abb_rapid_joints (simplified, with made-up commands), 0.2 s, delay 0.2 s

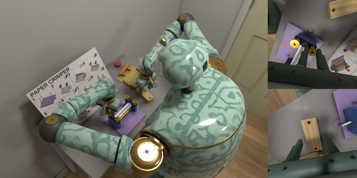R joints 113 42 -126 129 101 -74 120, 370 -182 64, 0 1 -100, 23 97 1, 58. L joints 105 27 -106 117 115 -90 41, 402 81 105, 0 0 -100, 97 26 0, 22. Torso joints 286. Base. Camera -37 448 996, 39 -50 -78, -78 -62 1
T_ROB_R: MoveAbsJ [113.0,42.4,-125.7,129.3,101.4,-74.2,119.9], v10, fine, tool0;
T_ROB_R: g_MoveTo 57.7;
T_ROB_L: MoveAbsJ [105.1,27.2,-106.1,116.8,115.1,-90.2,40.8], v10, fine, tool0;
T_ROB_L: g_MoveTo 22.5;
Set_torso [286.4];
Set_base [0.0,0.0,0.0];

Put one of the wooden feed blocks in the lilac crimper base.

T_ROB_R: MoveAbsJ [113.3,42.3,-125.6,129.4,101.6,-74.4,120.1], v10, fine, tool0;
T_ROB_L: MoveAbsJ [98.6,29.1,-98.8,116.9,115.6,-98.8,-8.1], v150, fine, tool0;
T_ROB_L: g_MoveTo 9.3;
Set_torso [285.2];
Set_base [0.1,0.1,0.0];
